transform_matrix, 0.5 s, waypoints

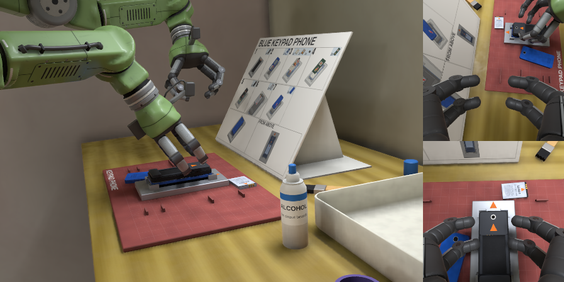R 519 -11 47, 49 -3 -87, -7 -100 0, 50, tips 18 -33 132, 18 33 132, -18 29 130, -18 -29 130. L 616 189 148, -1 -53 -85, -100 1 0, 38, tips 18 27 130, 18 -27 131, -18 -27 130, -18 27 130. Camera 275 -785 275, 34 91 -22, 93 -36 -8
right matrix: 0.867 -0.066 0.494 0.519 -0.059 -0.998 -0.031 -0.011 0.495 -0.002 -0.869 0.047; gripper: 0.050; thumb: 0.018 -0.033 0.132; index: 0.018 0.033 0.132; middle: -0.018 0.029 0.130; ring: -0.018 -0.029 0.130
left matrix: -0.005 -1.000 -0.005 0.616 -0.849 0.007 -0.529 0.189 0.529 0.002 -0.849 0.148; gripper: 0.038; thumb: 0.018 0.027 0.130; index: 0.018 -0.027 0.131; middle: -0.018 -0.027 0.130; ring: -0.018 0.027 0.130

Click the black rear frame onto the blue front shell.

right matrix: 0.868 -0.069 0.493 0.513 -0.060 -0.998 -0.034 -0.010 0.494 0.000 -0.870 0.053; gripper: 0.037; thumb: 0.018 -0.027 0.131; index: 0.018 0.027 0.131; middle: -0.018 0.026 0.131; ring: -0.018 -0.026 0.131
left matrix: -0.003 -1.000 -0.003 0.616 -0.850 0.004 -0.526 0.189 0.526 0.001 -0.850 0.148; gripper: 0.039; index: 0.018 -0.028 0.130
